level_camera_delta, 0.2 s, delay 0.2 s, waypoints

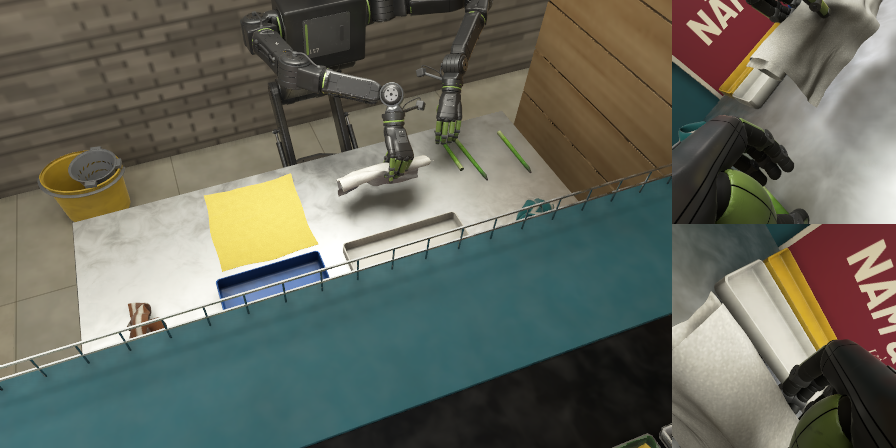R 141 1187 1173, -28 95 -16, 46 -1 -89, 38, tips 18 -1 124, 21 53 125, 4 52 125, -13 52 123, -28 90 109. L 304 1233 1379, -4 98 -17, 18 17 97, 36, tips 15 -21 124, 21 -72 126, 4 -73 125, -13 -73 122, -28 -75 109. Base. Camera 2164, -2 77 64, 100 2 0

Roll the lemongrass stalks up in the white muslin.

R498510507501501500486t498510501i500498499m499498499r500496499l501500500 L501500500t499501500i500500500m500500500r500500500l500500500 B500500500
